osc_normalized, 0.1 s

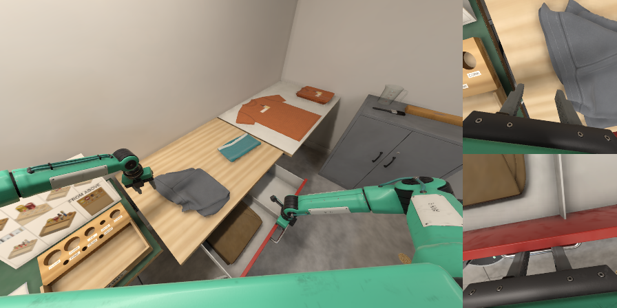R 422 -287 103, -1 -1 -100, 71 -71 0, 37. L 558 374 294, 1 0 -100, 34 -94 1, 54. Base. Camera 135 -5 940, 70 -4 -71, -6 -100 0

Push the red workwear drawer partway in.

[0.059, 0.061, 0.000, 0.000, 0.000, 0.000, 0.33, 0.000, 0.000, 0.000, 0.000, 0.000, 0.000, 0.01, 0.000, 0.000, 0.000]
